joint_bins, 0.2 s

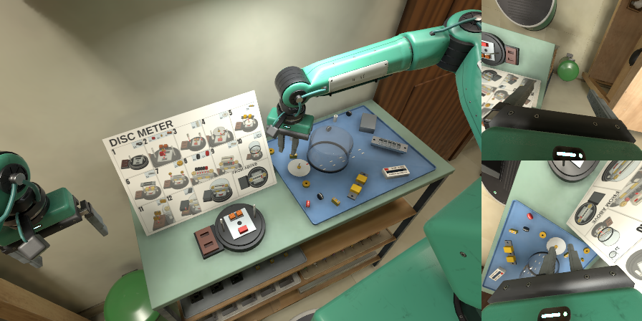R joints 107 31 -106 106 -77 80 -57, 548 -101 150, 0 0 -100, 79 62 0, 24. L joints 117 76 -96 110 -76 107 -144, 478 442 271, -1 -1 -100, 0 100 -1, 110. Torso joints 600. Base. Camera 109 242 763, 59 -26 -76, -48 -87 -7

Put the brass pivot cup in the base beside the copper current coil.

127 135 130 118 127 135 85 56 128 128 128 128 128 128 128 255 128 128 128 128
